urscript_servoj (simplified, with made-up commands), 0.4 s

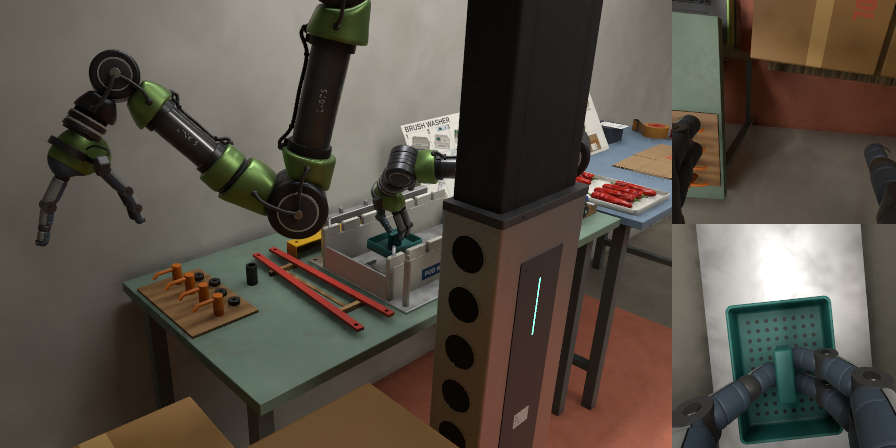R joints -28 -26 111 -37 -57 -145, 340 -185 92, 3 -28 -96, -100 0 -3, 8, tips 0 -12 144, 12 13 146, -12 13 146. L joints 55 5 129 -22 -99 -155, 280 572 346, 0 0 -100, 0 100 0, 126, tips 0 75 145, 12 -74 147, -12 -74 147. Torso joints 772. Base. Camera -656 851 719, 71 -59 -39, -65 -76 0
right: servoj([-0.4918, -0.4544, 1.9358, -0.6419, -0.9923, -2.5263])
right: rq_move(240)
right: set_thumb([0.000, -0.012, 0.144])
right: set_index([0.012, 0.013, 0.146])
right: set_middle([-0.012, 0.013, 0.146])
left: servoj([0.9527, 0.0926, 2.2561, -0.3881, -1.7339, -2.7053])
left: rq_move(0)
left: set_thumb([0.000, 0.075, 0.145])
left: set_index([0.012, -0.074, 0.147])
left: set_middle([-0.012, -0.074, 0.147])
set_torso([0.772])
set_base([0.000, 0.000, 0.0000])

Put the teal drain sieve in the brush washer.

right: servoj([-0.4659, -0.3941, 1.7683, -0.6320, -0.9408, -2.4990])
right: rq_move(255)
right: set_thumb([0.000, 0.011, 0.132])
right: set_index([0.012, -0.010, 0.135])
right: set_middle([-0.012, -0.009, 0.135])
set_base([0.000, 0.000, -0.0004])
